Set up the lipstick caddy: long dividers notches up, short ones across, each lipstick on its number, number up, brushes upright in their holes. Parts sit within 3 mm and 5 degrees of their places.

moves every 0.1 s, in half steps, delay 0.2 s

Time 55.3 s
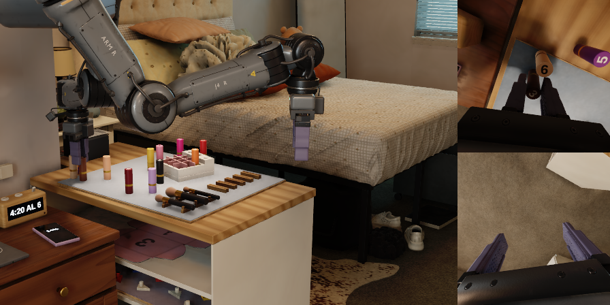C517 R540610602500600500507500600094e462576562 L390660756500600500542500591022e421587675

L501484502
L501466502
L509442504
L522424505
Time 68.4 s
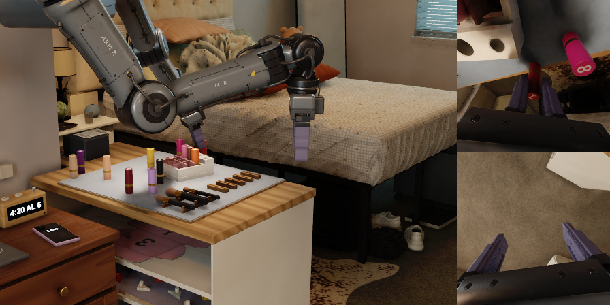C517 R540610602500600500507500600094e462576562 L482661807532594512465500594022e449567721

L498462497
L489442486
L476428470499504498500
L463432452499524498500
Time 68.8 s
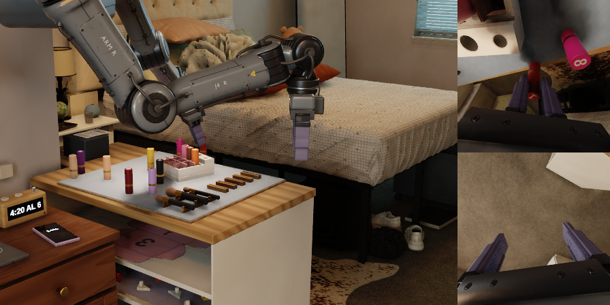C517 R540610602500600500507500600094e462576562 L482655806532594512465500594022e450572714

L453444440500546500500
L443460432500554500500
L442472430498554501500
L454484442498542501500
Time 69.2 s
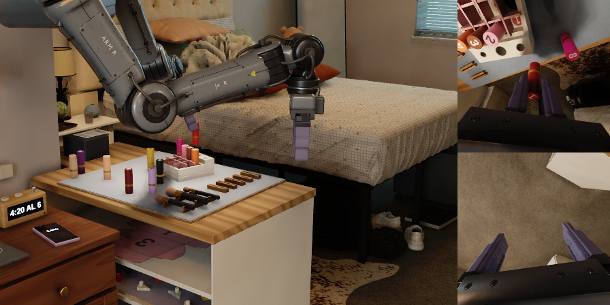C517 R540610602500600500507500600094e462576562 L473641795534594505487499599022e452578702

L468490461499526498500
L484496479499514498500
L496500493
hold
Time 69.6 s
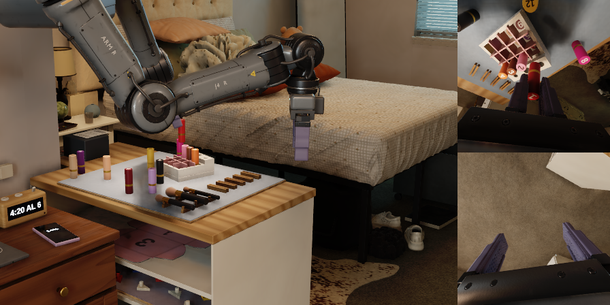C517 R540610602500600500507500600094e462576562 L464637784535594496513500599022e454579699

hold
L500518500
L500536500499500503500
L500546500
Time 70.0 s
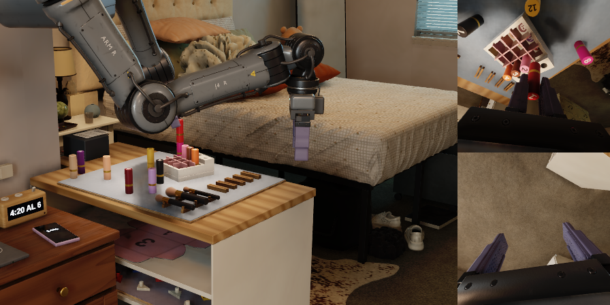C517 R540610602500600500507500600094e462576562 L464639784534594495515500599022e453579699

L498548501
L498544501
L500538500
L501534502
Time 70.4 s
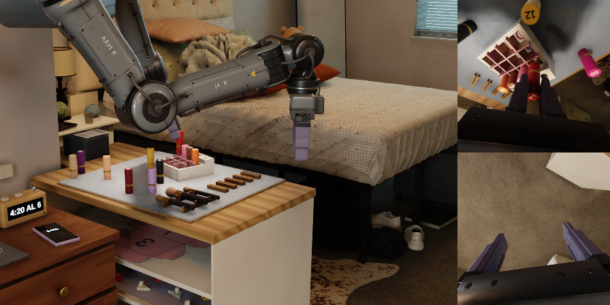C517 R540610602500600500507500600094e462576562 L463649784533594494515501599022e448580700

L500532500
L500526500
L500518500500500500510
L498508501500500500507
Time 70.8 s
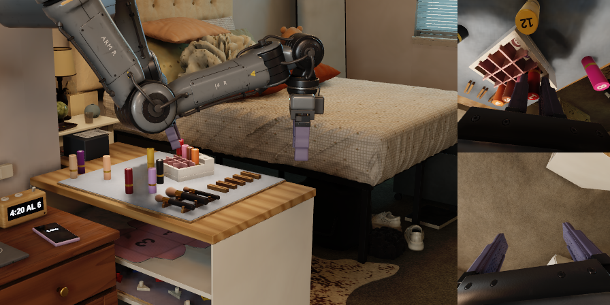C517 R540610602500600500507500600094e462576562 L464656784533594495515501599022e445580701

hold
hold
hold
L502500499
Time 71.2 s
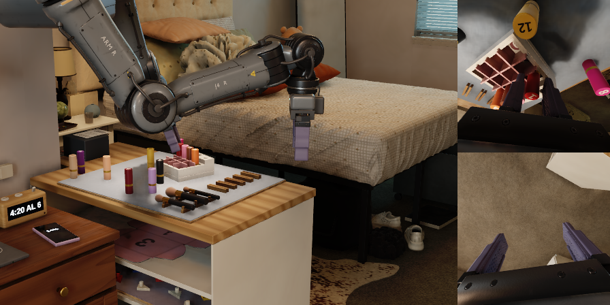C517 R540610602500600500507500600094e462576562 L463657784533594495515501599032e444580702

hold
hold
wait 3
L500486500
L499468503500500500508
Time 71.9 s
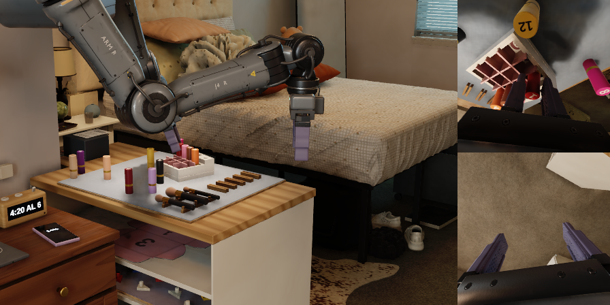C517 R540610602500600500507500600094e462576562 L464657784533594495515501599029e444580702

L501458516500498500500
L498458534500490500500
L497474559500470500500
L497494578500452500500e497482540
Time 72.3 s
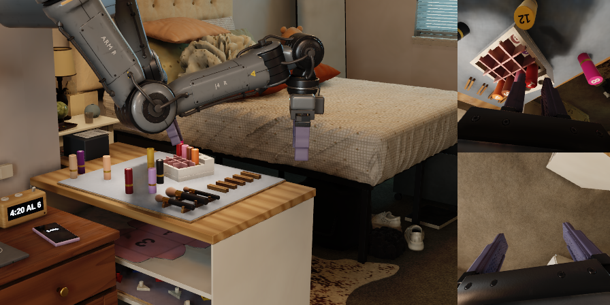C517 R540610602500600500507500600094e462576562 L464649787534594496511500599037e447579703

L497506585500450500500
L496508583503454501500
L495506567503464501500
L496506543500476500500
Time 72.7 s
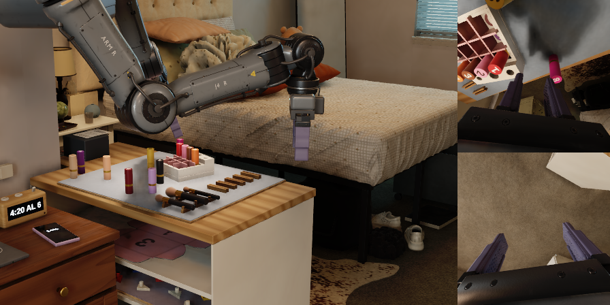C517 R540610602500600500507500600094e462576562 L463649805533594508476500597037e445574714

L498504523500488500500
hold
hold
hold
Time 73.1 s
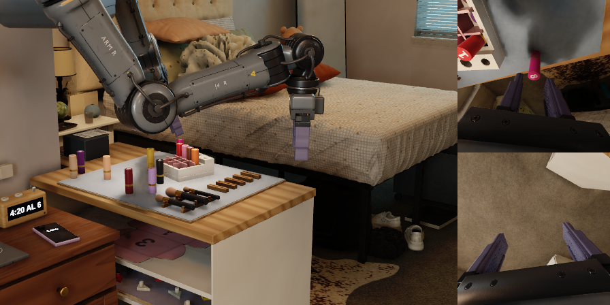C517 R540610602500600500507500600094e462576562 L462650811532594512466500594037e444571719

L502512499
L502528499
L500536500
L498536501503498501500
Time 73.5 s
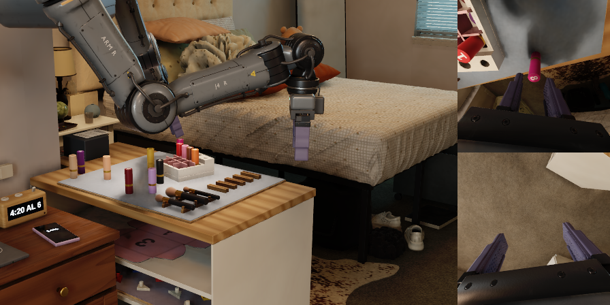C517 R540610602500600500507500600094e462576562 L463653811532594511466500594037e443570720

L498532501
L500526500500500500477
L501512502
hold
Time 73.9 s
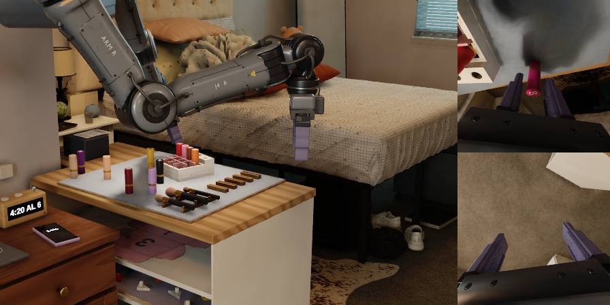C517 R540610602500600500507500600094e462576562 L462660811532594512465500594037e440567724

L499502498
hold
hold
L500498500
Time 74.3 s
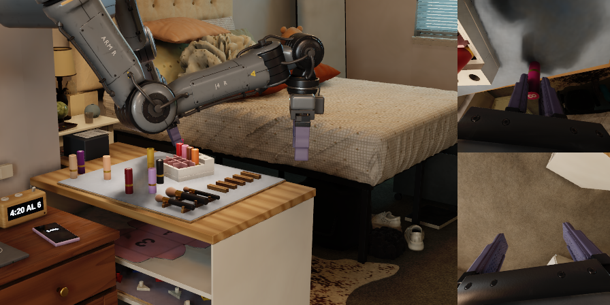C517 R540610602500600500507500600094e462576562 L462661811532594512465500594021e440567725

L500482500
L501462497
L504434488
L506414472
L510412449500510500500
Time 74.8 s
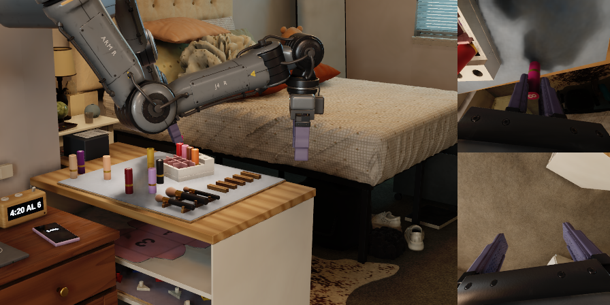C517 R540610602500600500507500600094e462576562 L462655811532594512465499594021e443572718

L514424425500522500500
L517444404499532498500
L519462391497540499500
L520478386498540501500
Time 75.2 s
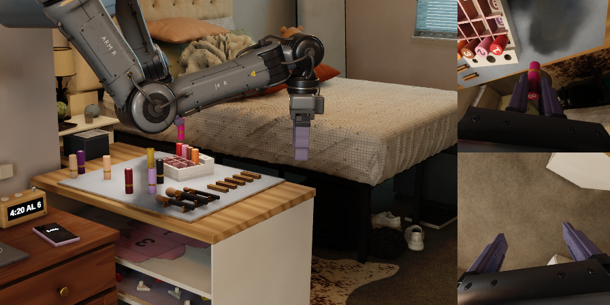C517 R540610602500600500507500600094e462576562 L465637798533594510475498597021e452579700

L521486387498538501500
L518498394497534499500
L515510412499530498500
L510526441499518498500
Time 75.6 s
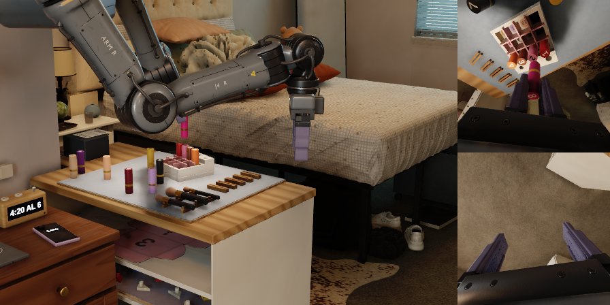C517 R540610602500600500507500600094e462576562 L469632773534594500504499600021e461581683

L505532471
L501522490
hold
hold
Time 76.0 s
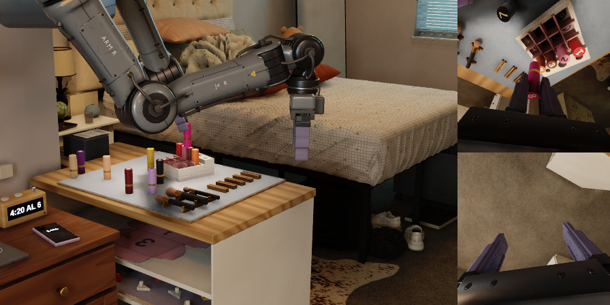C517 R540610602500600500507500600094e462576562 L471637762534594495514500599021e462581677

hold
L500518500
L500536500
L500546500
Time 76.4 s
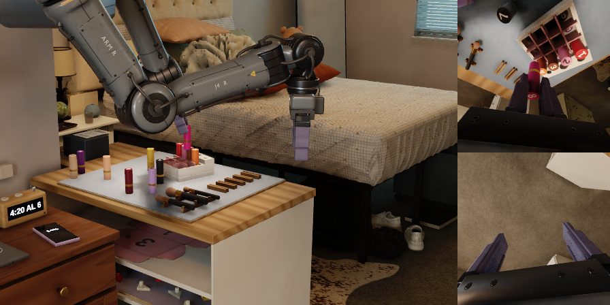C517 R540610602500600500507500600094e462576562 L471639762534594495514500599021e461582677

L501548502
L502544499
L500538500
L500536500
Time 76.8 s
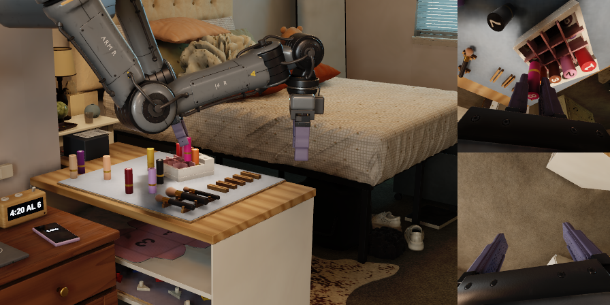C517 R540610602500600500507500600094e462576562 L471649762534594495514500599021e456583677

L500532500
L499526498
L500518500500500500510
L500508500500502500507
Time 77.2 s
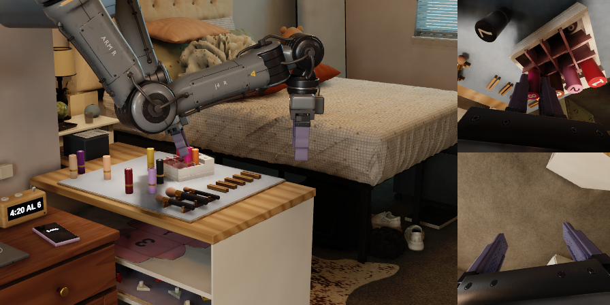C517 R540610602500600500507500600094e462576562 L471656762534594495514500599021e453584678

hold
L500500500
hold
hold
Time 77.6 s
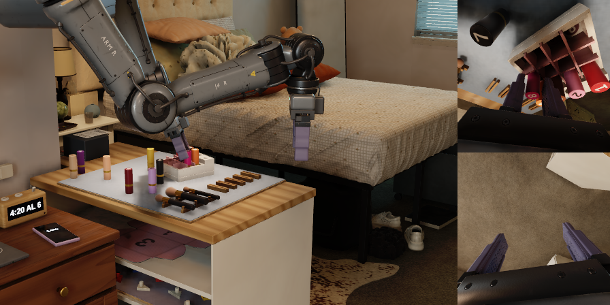C517 R540610602500600500507500600094e462576562 L471657762534594495515500599031e452584678

hold
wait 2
L500480500
L496462498500500500509
L475458483
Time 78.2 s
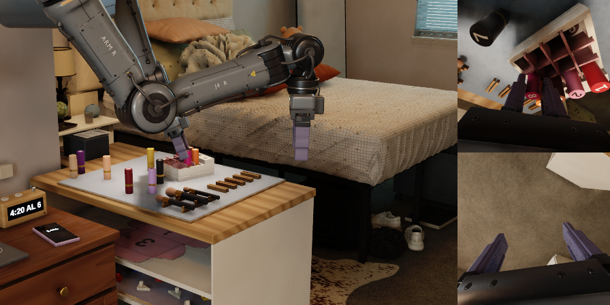C517 R540610602500600500507500600094e462576562 L471656762534594495515500599028e453584678

L447466465
L426486450
L422504448498502501500
L436510458
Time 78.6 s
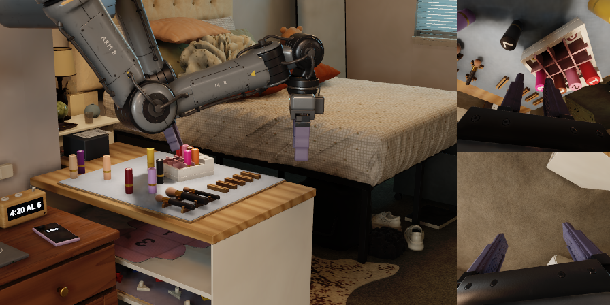C517 R540610602500600500507500600094e462576562 L461649755534594496515499599037e459583672

L456508471
L477502486
hold
hold
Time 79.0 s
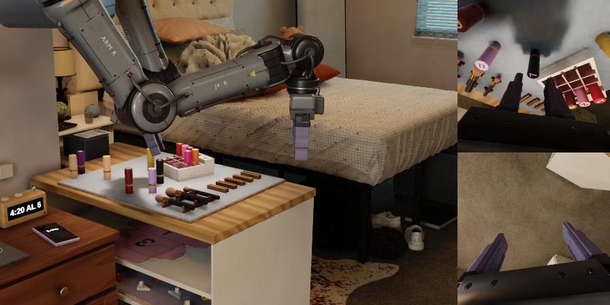C517 R540610602500600500507500600094e462576562 L450650748534594495516500599037e460582670

hold
L500516500
L501530502501502502500
L500536500
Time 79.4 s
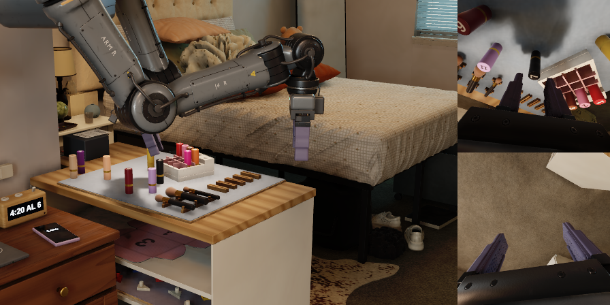C517 R540610602500600500507500600094e462576562 L450651749534594495516500599037e459583670

L500538500
L502534499
L500526500
L500514500
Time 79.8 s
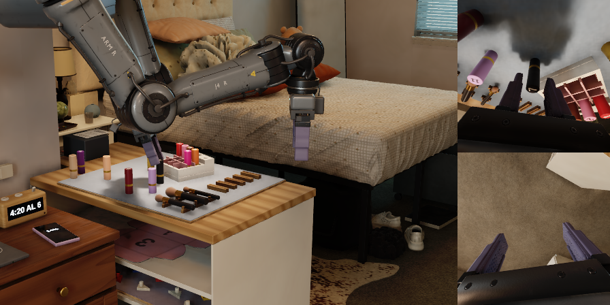C517 R540610602500600500507500600094e462576562 L450659749533594494517500599037e454585670

hold
hold
L500500500500502500476
hold
hold
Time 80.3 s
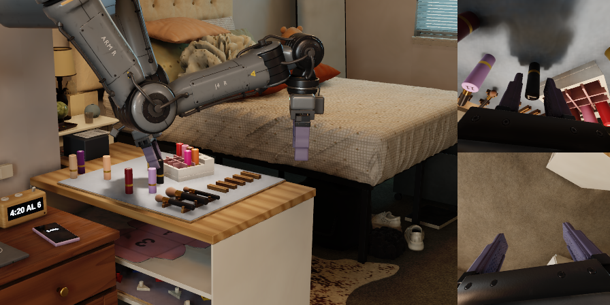C517 R540610602500600500507500600094e462576562 L450661749533594495517500599037e453585670

hold
hold
hold
L500498500
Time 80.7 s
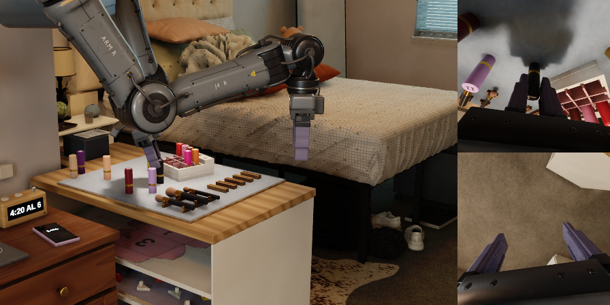C517 R540610602500600500507500600094e462576562 L450661749533594494518500598022e452585670

L501484502
L505466504
L514444515
L524430527
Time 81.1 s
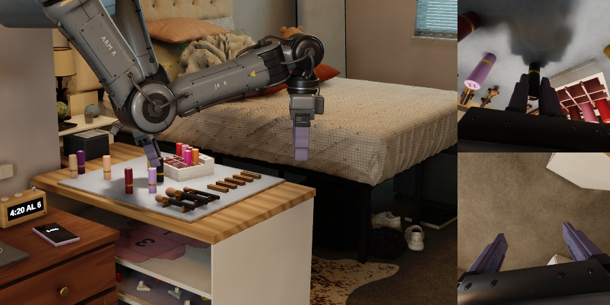C517 R540610602500600500507500600094e462576562 L451658749533594495518500598021e455584670

L536426546499498498500e525490524
L546430558e514492534
L552442560500498500500e507494541
L548456557
